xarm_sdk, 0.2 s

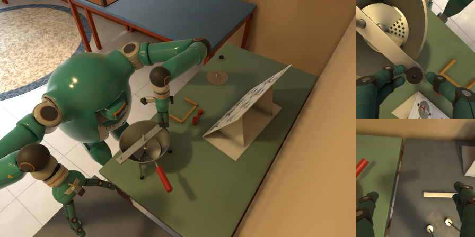R 497 -335 248, 51 11 -85, 21 -98 0, 126, tips 0 -75 146, 12 74 147, -12 74 147. L 387 87 169, 1 0 -100, -63 77 -1, 36, tips 0 27 145, 12 -26 146, -12 -26 146. Base. Camera 850 -355 967, -41 47 -78, 77 64 -2
right.set_servo_cartesian([496.6, -334.6, 248.4, 179.7, -31.5, 12.4])
right.set_gripper_position(850)
right.move_thumb(0.0, -75.0, 145.6)
right.move_index(11.5, 73.7, 146.7)
right.move_middle(-11.5, 73.7, 146.7)
left.set_servo_cartesian([386.5, 87.1, 169.0, -179.6, 0.1, -140.6])
left.set_gripper_position(240)
left.move_thumb(0.0, 26.7, 145.2)
left.move_index(11.5, -25.7, 146.2)
left.move_middle(-11.5, -26.3, 146.3)
base.move(0.0, 0.0, 0.0)

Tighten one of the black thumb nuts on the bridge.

right.move_thumb(0.0, -74.9, 145.6)
right.move_index(11.5, 73.6, 146.8)
right.move_middle(-11.5, 73.6, 146.8)
left.set_servo_cartesian([386.6, 87.1, 169.1, -179.6, 0.1, -140.6])
left.set_gripper_position(251)
left.move_thumb(0.0, 27.7, 145.1)
left.move_index(11.5, -27.1, 146.2)
left.move_middle(-11.5, -27.6, 146.2)
base.move(0.0, 0.2, 0.0)
